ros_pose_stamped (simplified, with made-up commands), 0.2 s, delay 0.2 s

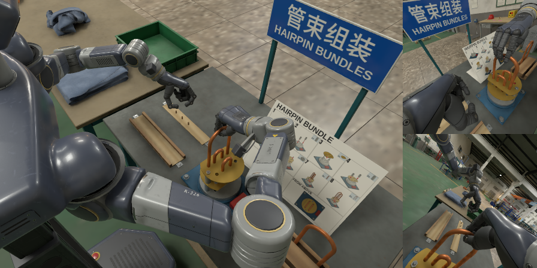R 476 -127 308, -1 43 -90, -1 90 43, 0, tips 16 38 125, 22 52 126, 4 52 124, -12 52 122, -28 50 109. L 459 49 282, -15 -40 -90, -94 35 0, 11, tips 18 -29 106, 18 -65 108, 6 -43 74, -10 -40 66, -22 -39 60. Base. Camera 71 -527 942, 42 50 -76, 77 -63 1
right_pose: {position: {x: 0.4761, y: -0.1273, z: 0.3076}, orientation: {x: 0.006, y: -0.975, z: -0.221, w: 0.005}}
right_gripper: {position: 0.0000}
right_thumb: {thumb_x: 0.0158, thumb_y: 0.0382, thumb_z: 0.1253}
right_index: {index_x: 0.0216, index_y: 0.0522, index_z: 0.1261}
right_middle: {middle_x: 0.0038, middle_y: 0.0518, middle_z: 0.1244}
right_ring: {ring_x: -0.0122, ring_y: 0.0519, ring_z: 0.1221}
right_little: {little_x: -0.0278, little_y: 0.0503, little_z: 0.1092}
left_pose: {position: {x: 0.4587, y: 0.0492, z: 0.2822}, orientation: {x: 0.556, y: -0.802, z: 0.123, w: 0.180}}
left_gripper: {position: 0.0106}
left_thumb: {thumb_x: 0.0177, thumb_y: -0.0288, thumb_z: 0.1065}
left_index: {index_x: 0.0176, index_y: -0.0655, index_z: 0.1083}
left_middle: {middle_x: 0.0065, middle_y: -0.0435, middle_z: 0.0738}
left_ring: {ring_x: -0.0097, ring_y: -0.0401, ring_z: 0.0659}
left_little: {little_x: -0.0216, little_y: -0.0394, little_z: 0.0597}
base: {forward: 0.0000, left: 0.0000, turn_left: 0.000}

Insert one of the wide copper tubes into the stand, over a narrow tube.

right_pose: {position: {x: 0.4754, y: -0.1262, z: 0.2657}, orientation: {x: 0.006, y: -0.975, z: -0.221, w: 0.004}}
right_thumb: {thumb_x: 0.0189, thumb_y: 0.0542, thumb_z: 0.1203}
right_index: {index_x: 0.0210, index_y: 0.0472, index_z: 0.1241}
right_middle: {middle_x: 0.0038, middle_y: 0.0525, middle_z: 0.1247}
right_ring: {ring_x: -0.0126, ring_y: 0.0510, ring_z: 0.1212}
right_little: {little_x: -0.0279, little_y: 0.0503, little_z: 0.1091}
left_pose: {position: {x: 0.4586, y: 0.0489, z: 0.2823}, orientation: {x: 0.556, y: -0.802, z: 0.123, w: 0.180}}
left_thumb: {thumb_x: 0.0179, thumb_y: -0.0287, thumb_z: 0.1066}
left_index: {index_x: 0.0176, index_y: -0.0653, index_z: 0.1083}
left_middle: {middle_x: 0.0065, middle_y: -0.0435, middle_z: 0.0734}
left_ring: {ring_x: -0.0097, ring_y: -0.0401, ring_z: 0.0657}
left_little: {little_x: -0.0212, little_y: -0.0393, little_z: 0.0590}
